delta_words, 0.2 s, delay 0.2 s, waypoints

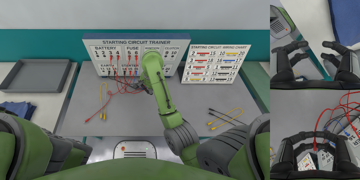R 74 563 339, 4 99 12, -61 -8 79, 0, tips 18 -7 130, 18 6 129, -18 11 129, -18 -12 129. L -641 609 154, 4 100 7, -89 0 45, 33, tips 19 25 131, 18 -24 131, -18 -24 131, -18 24 131. Base. Head 0 60. Camera 1586, 0 87 50, 100 0 0

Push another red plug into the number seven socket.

R right 7 up 49 away 57 tipaway 5 ccw 34 tipright 3t500517487i500476480m500477482r500524482 L away 1 tipaway 0 close 1i500500500m500500500r500500500 B500500500 E503498
